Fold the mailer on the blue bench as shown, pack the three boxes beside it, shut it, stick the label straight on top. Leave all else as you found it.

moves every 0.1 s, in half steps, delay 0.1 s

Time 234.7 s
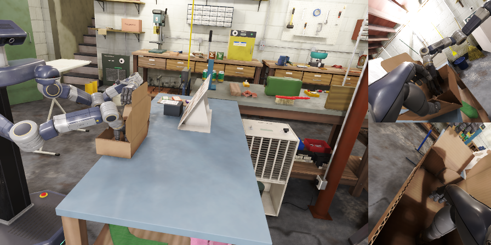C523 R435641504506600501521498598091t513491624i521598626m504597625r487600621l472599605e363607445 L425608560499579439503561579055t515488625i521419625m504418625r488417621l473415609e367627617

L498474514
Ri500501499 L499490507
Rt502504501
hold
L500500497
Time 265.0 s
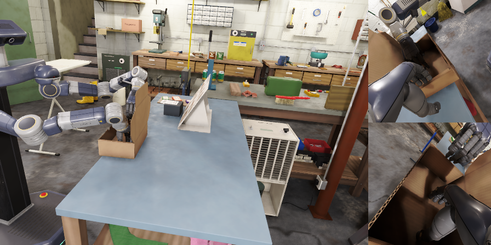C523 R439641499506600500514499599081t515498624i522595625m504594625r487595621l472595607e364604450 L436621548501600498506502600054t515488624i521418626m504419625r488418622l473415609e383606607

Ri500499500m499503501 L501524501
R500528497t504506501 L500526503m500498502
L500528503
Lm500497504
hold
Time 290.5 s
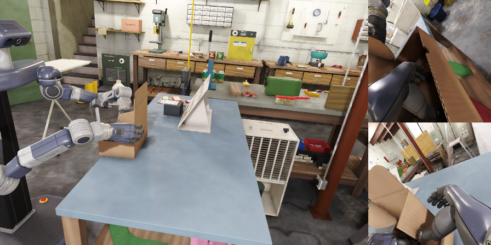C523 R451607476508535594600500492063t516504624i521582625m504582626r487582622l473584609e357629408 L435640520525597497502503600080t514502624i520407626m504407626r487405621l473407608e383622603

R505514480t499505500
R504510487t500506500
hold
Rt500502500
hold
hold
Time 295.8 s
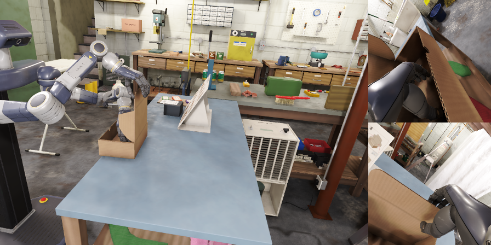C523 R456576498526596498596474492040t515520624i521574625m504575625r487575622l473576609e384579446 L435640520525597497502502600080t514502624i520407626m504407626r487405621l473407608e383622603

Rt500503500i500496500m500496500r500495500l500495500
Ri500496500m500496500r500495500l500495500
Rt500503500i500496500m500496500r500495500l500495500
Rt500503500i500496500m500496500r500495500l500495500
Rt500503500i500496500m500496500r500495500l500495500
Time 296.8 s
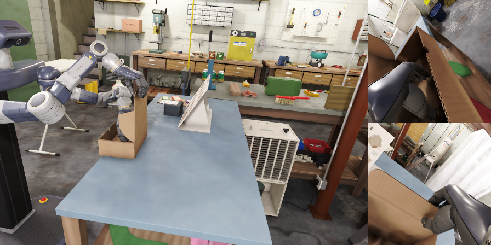C523 R456576498526596498596474492019t515529624i521562625m504563625r487560622l473562609e384579446 L435640520525597497502502600080t514502624i520407626m504407626r487405621l473407608e383622603

Rt500504500i500496500m500496500r500494500l500496500
Rt500504500i500496500m500496500r500495500l500496500
Rt500504500i500496500m500495500l500496500
Rt500504500i500495500m500495500l500496500
Rt500499500i500495500m500495500
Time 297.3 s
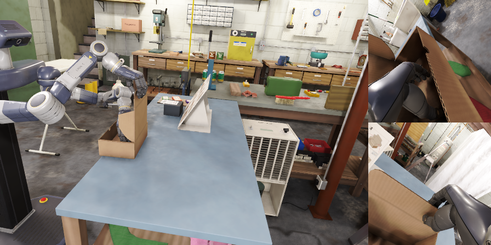C523 R456576498526596498596474492007t515534624i521556625m504557625r487552622l473555609e384579446 L435640520525597497502502600080t514502624i520407626m504407626r487405621l473407608e383622603

Rt500501500m500498500l499500500
R503502497t501511497i500497498m500499499r501498499l500499500
Rt502522492i500493496m500497498r501496498
Rt503529488i499489494m500495497
Rt503526488r501495498l501497499
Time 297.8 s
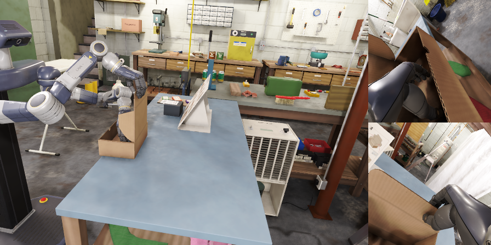C523 R456576498526597498596474492000t516537624i521551624m504552624r488552622l472555610e383579446 L435640520525597497502502600080t514502624i520407626m504407626r487405621l473407608e383622603

Rt503526488i499488494m500494497
hold
hold
Ri499488495
Rt502525489r500495497l500497499
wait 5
R500500500498502496500
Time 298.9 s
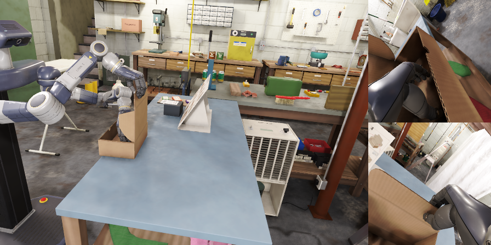C523 R456576498526597498596474493000t515538624i521551624m504551624r487552622l472554609e383579446 L435640520525597497502502600080t514502624i520407626m504407626r487405621l473407608e383622603

R496502499498502487500
R490504499499500477500
R487506499498502469500e496524459
R486506501498502463500e493522456
R484508499498502463500
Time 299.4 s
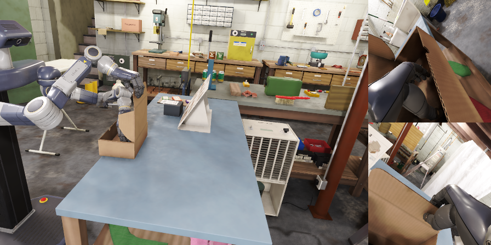C523 R454576498541591497591459494000t515538624i521551624m504551624r487552622l472555610e383583440 L435640520525597497502502600080t514502624i520407626m504407626r487405621l473407608e383621603

R486512501498502463500
R487514499498502463500
R487518499498502463500l502494498
R490520499498502463500
R493522499498502463500
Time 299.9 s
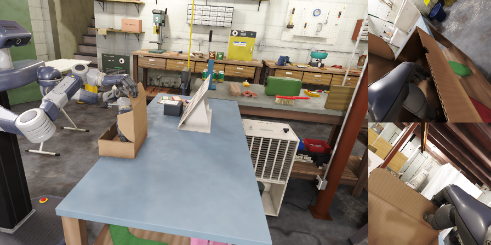C523 R450577498571571495570429496000t515538624i521551624m504552624r487552622l472556610e381591431 L435640520525597497502502600080t513502624i519407626m504407626r487405621l473407608e383622603

R493526499499504465500e495530482
R493530499499504465500e494530486 Le496510499
R496534499499502465500e494536489
R499538499500502467500e494538489
R501538499500502473500e495534493
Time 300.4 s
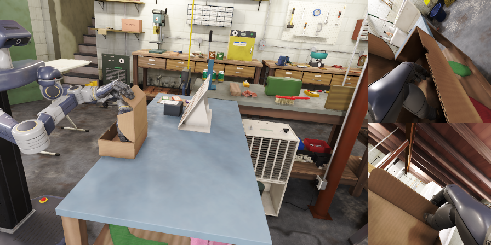C523 R446580499591541494541409498000t515539624i521551625m504552624r487552622l472555609e379599425 L435640520525597497501502600080t513502624i519407626m504407626r487405621l473407608e383621603

R504536498500502479500e497530500
R507534498500502482500i499487494l500498500e499524504
R507530498501502487500
R508524500501502493500
R510520498500502497500
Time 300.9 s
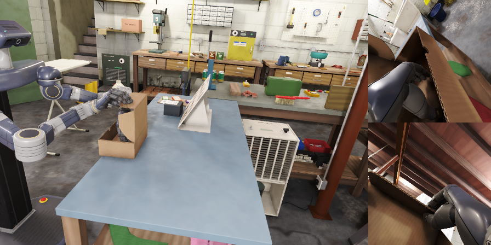C523 R445586499598520493520402499000t515539624i520552625m504552624r487552621l472551609e378605425 L435640520526597497501502600080t513502624i519407626m504407626r487405621l473407608e383622603

hold
hold
hold
R510506498502500507500t501514495i500493497m501496498r501498499
R511500497502502513500t500501500i500499500m500499500r500499500
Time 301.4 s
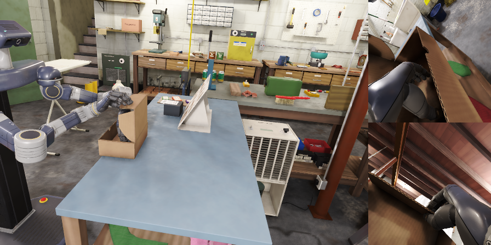C523 R445587499598517493517402499000t515539624i519552625m504552624r487551621l472551609e378606425 L435640520526597497501502600080t513502624i519406626m504407626r487405621l473407608e383622603

R511494497501502517500t500499500i500501500m500501500r500501500l500502500
R511490497501502520500t500498500i500503500m499503500r500503500l500503500
R511486497501502520500t500497500i500504500m500504500r500504500l500505500
R511484497501502523500t500493500i500508500m500509500r500506499l500510500
R513484498502500528500t500485500i500518500m500517500r499518500l500522500e504472504
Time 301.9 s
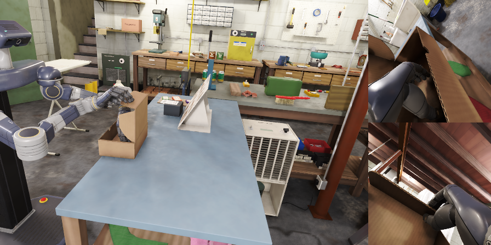C523 R446584499595531493531405498004t515536624i519555625m503555624r487555621l472554609e379603425 L435640520525597497502502600080t513502624i519407626m504407626r487405621l473407608e383622603

R513482498502500528500t500488500i501516500r500518500l501521500
R511486499503500524500i501510500m500509501r501514500l500514500
R508490500502500518500t500497500m501503501r501504500l500503500
R506494500499500510500
Rl500498500
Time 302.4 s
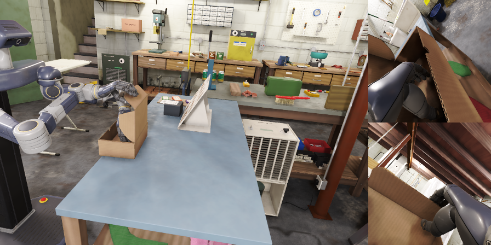C523 R448580498585552494552414496034t515523624i520572625m503572625r487574621l473576609e380597427 L435640520525597497502502600080t513502624i519407626m504407626r487405621l473407608e383622603

Rr500499500
hold
R500500494501500501500t500495500i501504500m500504500r500504500l500504500
R490492475499494507500t500492500i501507500m500507500r500507500l500507500
R480482453494488513500t500493500m500507500e471484439 Le494512500
R468474428491482519500l500504500e451478414 Le494512500
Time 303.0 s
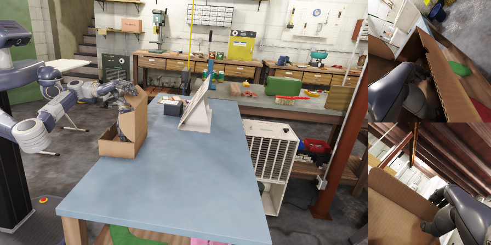C523 R447579496583555495555416498042t515518624i521575625m504575625r487576621l473578609e379597425 L435640520525597497502502600080t513502624i520406626m504407626r487405621l473407608e383621603

R460470413490476523500e432482402 Le494512500
R454476408489474525500e419486401 Le496512499
R450484409489476525500 L503526503
R446494414489476525500 L501522501501500501500
R441504416487474526500 L500518500
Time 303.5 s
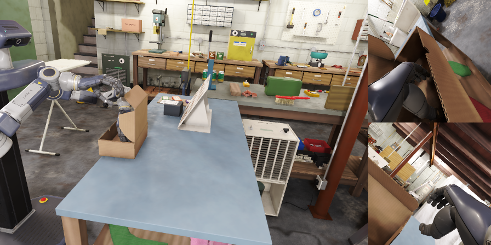C523 R435573474571571504569430518050t515514624i521579625m504580625r487580621l473582609e360593400 L435640520525597497502502600080t513502624i520407626m504407626r487405621l473407608e383622603

R437514420487474526500 L500514500
R436518427489476525500e428522460 L501512501500502500500t502496501
R446514444491480519500e448516475 L510510504i501500500e497506500
R462508461494486513500e467512486 L520510505500502500500t501495501i501500500e505496494
R483506483 L526510507500504500500t499493501i500502500
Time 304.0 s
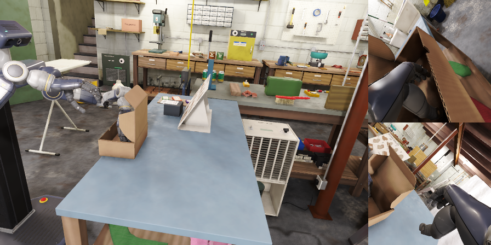C523 R417576453553585510575448541050t515514624i521579625m504580625r487580621l473582609e340597387 L435640520526597497502502600080t516502624i521407626m504407626r487405621l473407608e383622603

R497504497499498504500 L529510510499506501500t499492500i500503500m500501499
L526510510
L519512506497504500500
L512512505t499498500i500501500m500499500
Lt500500501
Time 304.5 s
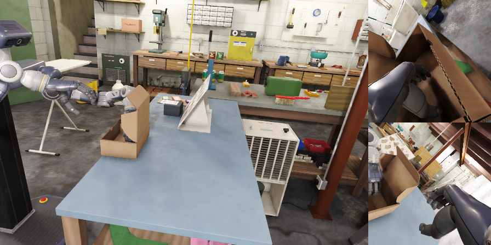C523 R415577450549587510576452544050t515514624i521579625m504580625r487580621l473582609e338598387 L442640521526597497506502600074t515497624i521408625m504408625r487405621l473407608e385619601

Lt500501500i500499500
Lt501502500
L502512504499500501500
hold
R500500503
Lt501503500
Lm500499500
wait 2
R497500497 L497500503t500504500i500497500m500499500r500499500
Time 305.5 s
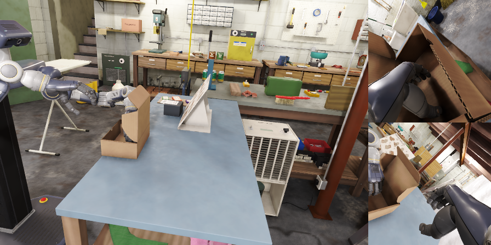C523 R415577451549587510576452544050t515514624i521579625m504580625r487580621l473582609e338598387 L442640521526597496507502600075t515497624i521408626m504406625r487405621l473407608e386619601

R495502493 L493488502t500508500i500493500m500495500r500495501l499494497
R494504486500498503500 L486470498499498499500t500511500i501490500m500490501r500490500l499491496
R489504482500496503500 L477454490497492497500t501510499i501491499m500490500r500490500l499491496
R490504481500496500500 L468444479493482499500i500494499e501478511
R492506482500496500500 L464440468489472498500l500496498
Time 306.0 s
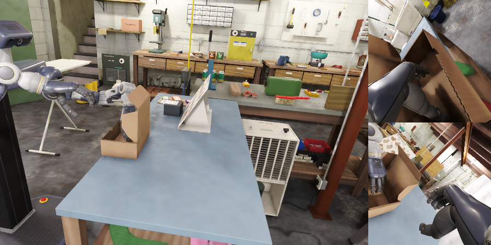C523 R414578447548587511576453545050t515514624i521579625m504580625r487580621l473582609e336600386 L439633519526596496502504600096t515510624i521397625m503396625r487395622l472399604e386618601

R492506482500496503500 L464442462487468496500
R493506481 L462444461487466496500
R493506481500498503500 L461450460487466499500
R492506482500496503500 L461456460487466499500
R492506482 L458466463486466498500
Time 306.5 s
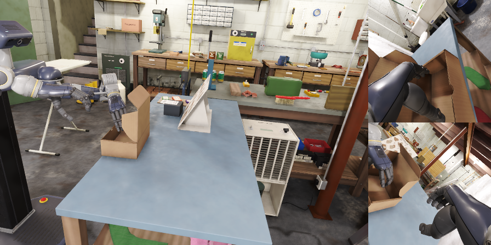C523 R412580442545588513575454548050t515514624i521579625m504580625r487580621l473582609e334604386 L429618509530595494472515595096t515511623i521395624m503395625r487394622l472396603e387611602

R492506482500496500500 L457476464486466498500e515474484
R493504483499496501500 L454488467487466499500
R492504482500496503500 L452500473487466499500
R492506482 L451510480489466498500
R493506483499496501500e487506496 L451516486489466498500
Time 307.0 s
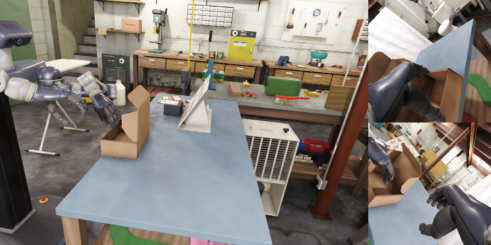C523 R411581437543589515574455550050t515514624i521579625m504580625r487580621l473582609e332607385 L417614500534594493444527578096t515511623i521395624m503395625r487394622l472396603e392605597

R493504483499496501500 L451520489486466498500
R492504482500496503500 L453526493486466498500
R492506482 L456530501487466499500
R493506483500496503500 L459532507487466499500e515500447
R493504483 L464536511489466498500
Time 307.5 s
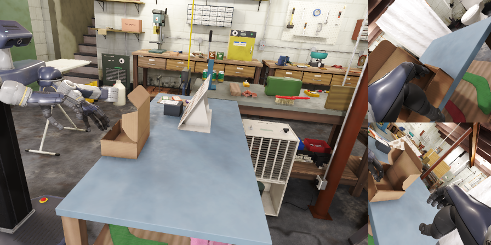C523 R409583431541590516573457553050t515514624i521579625m504580625r487580621l473582609e329609385 L404621498539592493423537552096t515511623i521395624m503395625r487394622l472396603e397605585

R492504482500498500500 L470540516489466498500
R491506484499496501500 L477546525487466499500
R493506483500496503500 L488552532489466498500e503504479
R493504483500496503500 L504556541489468498500e500488506
R492504485 L518552543490472499500e494496524
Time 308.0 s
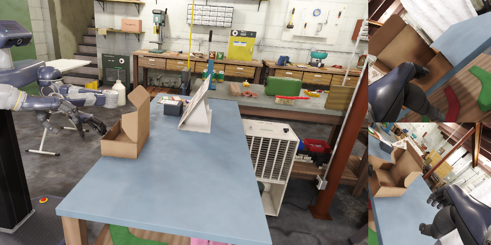C523 R407585426539590518572458555050t515514624i521579625m504580625r487580621l473582609e327611385 L399634504543590495412543520096t515511623i521395624m503395625r487394622l472396603e400608574

R492504485500498500500 L527538532494484500500e489502536
R493504483499496501500 L532520518497494500500e489498539
R493506483500496503500 L527506508500500500500
R493504483500496503500 L516498509500504500500
R492504482 L495488517
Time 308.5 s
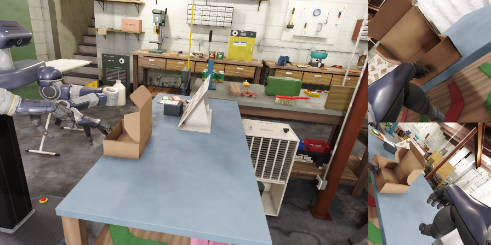C523 R406587421537591519571459557050t515514624i521579625m504580625r487580621l473582609e326613385 L407641510544590496411544509096t515511623i521395624m504395625r487394622l472396603e398607582

R492504482499496501500 L478480528499498504500
R491504484 L481474539498488511500e494488519
R493506483500496503500 L496470550497478516500e493466529
R493506483 L507468565497472519500e484442550
R493504483501496501500 L513470579497472521500e467444576
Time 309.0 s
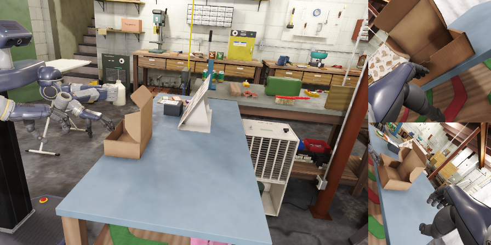C523 R404589415534592521569460560050t515514624i521579625m504580625r487580621l473582609e325613385 L404635520535593498407535499096t515511623i521395624m504395625r487394622l472396603e396603589

R492504485500496503500 L514472590495474520500e448474591
R492504485 L514476598497476519500e433502599
R493504483499496501500 L514480604498480514500e416510600
R492504482 L514482604498484511500
R492504482499496501500 L514486604498488509500
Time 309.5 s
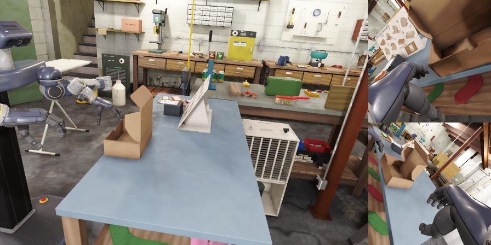C523 R402590410532592522568462562050t515514624i521579625m504580625r487580621l473582609e324614385 L408628547519598501405519476096t515511623i521395624m504395625r487394622l472396603e380597614

R492506482500496503500 L515488607499492507500
R493504483 L515490607500494503500e383526556
R493504483500498503500 L514490604500496503500e388520542
R492504482500496503500 L514490604e394526529
R493506481 L513490605500498500500e406528515
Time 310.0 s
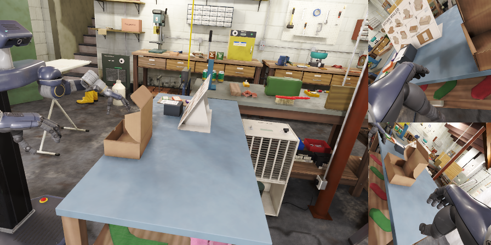C523 R401592405529593523567463564050t515514624i521579625m504580625r487580621l473582609e324613385 L412625575513599501405513470096t515511623i521395624m504395625r487394622l472396603e348604632

R493506481500496500500 L515490607500496500500e424526507
R492504482499496501500 L514490604e436518502
R493504483500496503500 L516490603501498501500
R492506482 L517490604500496503500
R493506481499496501500 L517490604499494504500e482498500
